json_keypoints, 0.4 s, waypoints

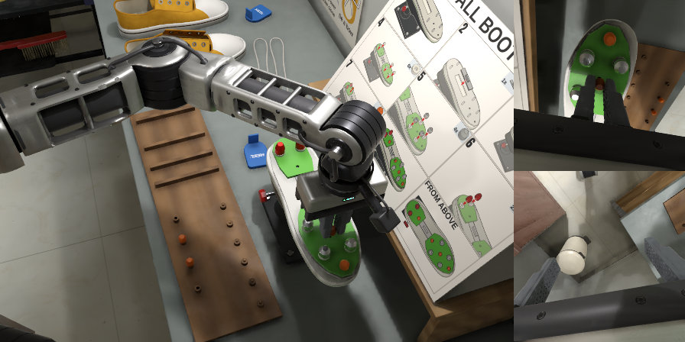R 321 -98 355, 0 0 -100, 0 100 0, 110. L 550 259 188, 0 0 -100, -92 -38 0, 12. Base. Camera 474 -176 873, -5 61 -79, 100 9 0
{"right": {"points": [321.0, -98.0, 475.2, 321.0, -162.8, 355.1, 321.2, -32.8, 355.3]}, "left": {"points": [550.6, 258.9, 307.9, 535.4, 253.4, 187.9, 565.1, 265.6, 187.9]}, "base": [0.0, 0.0, 0.000]}

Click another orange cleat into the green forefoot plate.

{"right": {"points": [321.1, -98.0, 475.2, 321.1, -162.8, 355.1, 321.2, -32.8, 355.3]}, "left": {"points": [550.6, 259.7, 299.3, 541.0, 256.5, 179.3, 559.5, 264.1, 179.3]}, "base": [-0.1, -0.1, 0.000]}
